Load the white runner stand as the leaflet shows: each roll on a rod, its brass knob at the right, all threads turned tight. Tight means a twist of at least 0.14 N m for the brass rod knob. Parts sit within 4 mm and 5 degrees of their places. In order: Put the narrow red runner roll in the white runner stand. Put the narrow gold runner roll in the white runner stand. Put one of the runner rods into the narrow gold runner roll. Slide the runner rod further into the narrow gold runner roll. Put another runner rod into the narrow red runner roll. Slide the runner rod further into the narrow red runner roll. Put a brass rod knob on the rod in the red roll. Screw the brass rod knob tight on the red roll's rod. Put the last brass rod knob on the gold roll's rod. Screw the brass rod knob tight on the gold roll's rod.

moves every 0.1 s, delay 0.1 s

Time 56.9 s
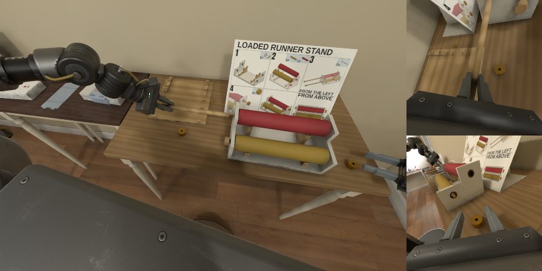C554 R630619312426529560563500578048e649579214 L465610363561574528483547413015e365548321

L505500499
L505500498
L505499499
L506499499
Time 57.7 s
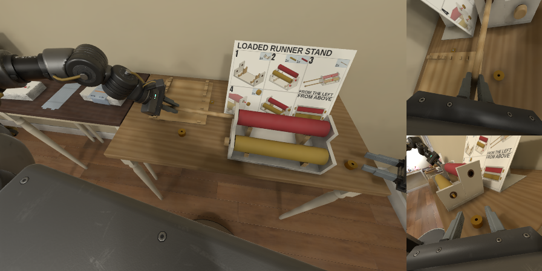C554 R630620312426529560563500578048e649579214 L470610362561574528483547413015e368547325

hold
hold
hold
L504500499501500500500
L511500497
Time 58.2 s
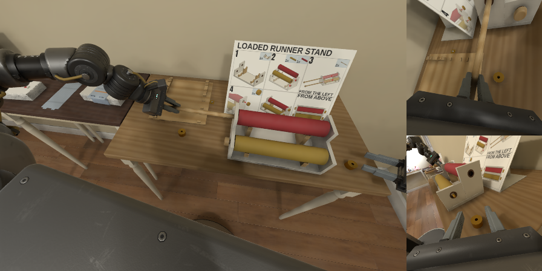C554 R630620312426529560563500578048e649579214 L471610362561574528483547413015e369547326

L521500495
L530500494
L538500493e535494526
L543500492
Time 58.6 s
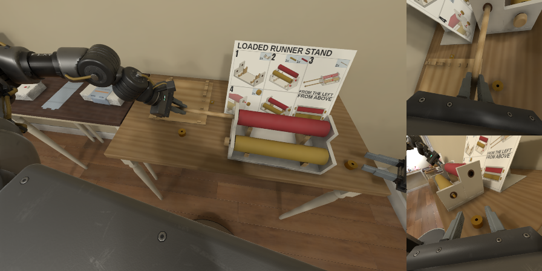C554 R630620312426529560563500578048e649579214 L479610360561574529483547414015e376547332

L545500491
L546500490
L545500491
L544500491e550492518
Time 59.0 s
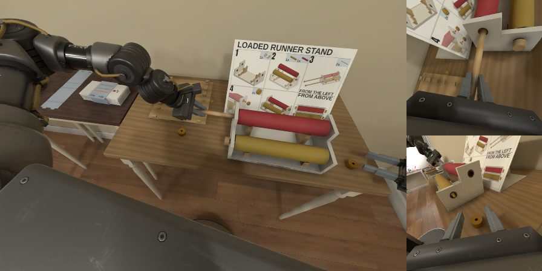C554 R630619312426529560563500578048e649579214 L498610356561574528483547414015e395544343

L540500492e547492514
L533500493
L523500496
L513500498500499500530
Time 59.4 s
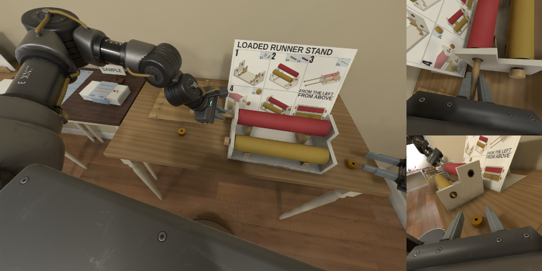C554 R630619312426529560563500578048e649579214 L516610353561574529483547414015e415542349

L505500499
hold
hold
hold
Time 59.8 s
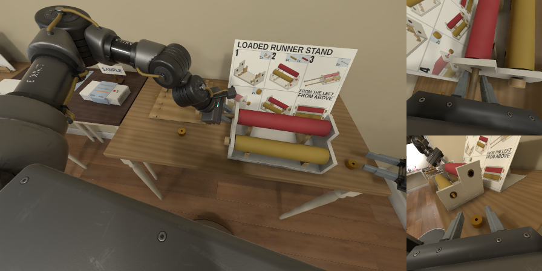C554 R630619312426529560563500578048e649579214 L519610352560574529484547413034e419541350

L500500500
L499499500
L492498501
L483497503
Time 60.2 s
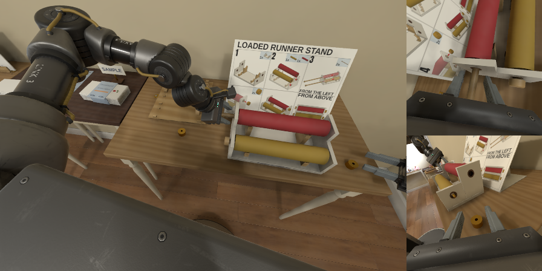C554 R630619312426529560563500578048e649579214 L519610352560574529484547413045e419541350

L472497505498501498500
L465497506496502495500
L469499505490504489500
L477500503485505483500
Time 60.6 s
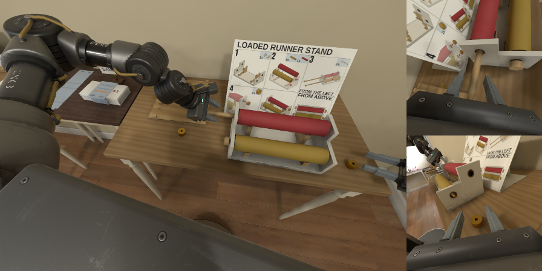C554 R630619312426529560563500578048e649579214 L508608354563573526484545412045e404544347

L482501503482506478500
L485500503481506476500
L484499503480507476500e471525479
L484499503481507476500
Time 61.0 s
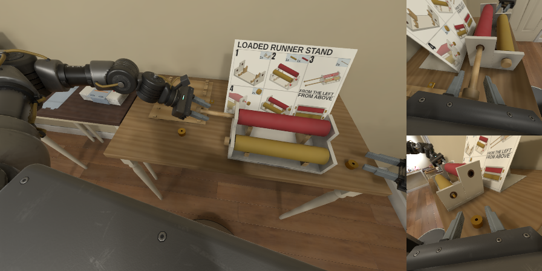C554 R630619312426529560563500578048e649579214 L499609356586552501487523404045e383557336

L485500503482506478500
L486500502484505481500
L490499502489504486500
L495499501493503491460
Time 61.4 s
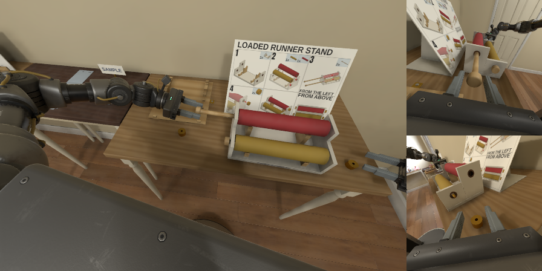C554 R630619312426529560563500578048e649579214 L492608357596522484483503402045e377567330

L499500500496501496460
L500501499499500499460
hold
hold
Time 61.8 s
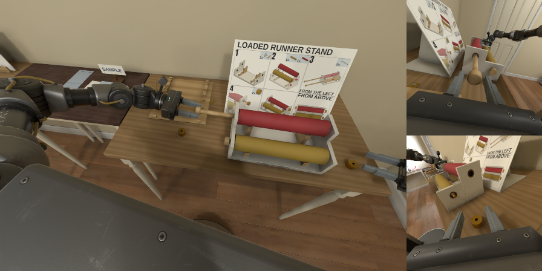C554 R630619312426529560563500578048e649579214 L492608357597516482481500402044e377570329

L500500500500500500462
hold
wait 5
L505500499
L511500498
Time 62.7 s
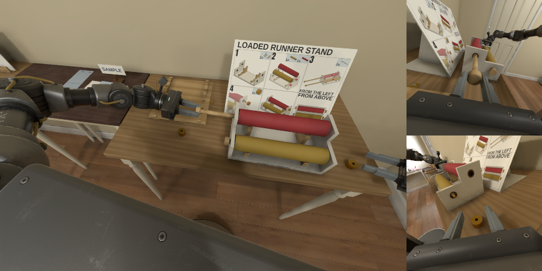C554 R630619312426529560563500578048e649579214 L492608357597516482481501402030e377570329

L520500496
L528500495500500499500
L534500493
L536500493
